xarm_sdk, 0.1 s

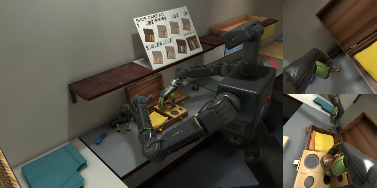R 488 -91 64, -8 7 -99, 59 81 0, 42, tips 16 16 124, 24 74 125, 5 73 126, -10 43 56, -22 42 51. L 592 164 79, 13 -4 -99, -97 22 -14, 11, tips 15 -34 124, 21 -60 125, 4 -60 125, -12 -60 121, -28 -62 109. Base. Camera -245 1056 913, 56 -68 -48, -79 -60 -6
right.set_servo_cartesian([488.5, -91.0, 64.4, 179.8, -6.1, 143.8])
right.set_gripper_position(375)
right.move_thumb(15.6, 16.3, 124.2)
right.move_index(24.1, 74.2, 125.0)
right.move_middle(5.4, 73.3, 125.9)
right.move_ring(-10.4, 43.3, 55.6)
right.move_little(-22.1, 42.1, 50.7)
left.set_servo_cartesian([591.6, 163.9, 79.5, -172.2, -0.4, -102.6])
left.set_gripper_position(97)
left.move_thumb(15.4, -33.9, 124.0)
left.move_index(20.8, -59.8, 125.2)
left.move_middle(3.9, -59.8, 125.2)
left.move_ring(-12.5, -60.4, 121.4)
left.move_little(-27.6, -62.2, 109.2)
base.move(0.0, 0.0, 0.0)

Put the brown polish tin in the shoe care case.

right.set_servo_cartesian([488.5, -90.8, 61.3, 179.8, -6.1, 143.8])
right.set_gripper_position(246)
right.move_thumb(17.3, 36.5, 120.1)
right.move_index(22.6, 64.0, 123.1)
right.move_middle(5.4, 63.4, 123.3)
right.move_ring(-10.6, 43.6, 55.4)
right.move_little(-21.6, 42.1, 50.7)
left.set_servo_cartesian([591.7, 164.0, 79.5, -172.2, -0.4, -102.6])
left.move_thumb(15.5, -33.8, 124.0)
left.move_index(20.7, -59.3, 125.7)
left.move_middle(3.9, -59.5, 125.6)
left.move_little(-27.5, -62.3, 109.2)
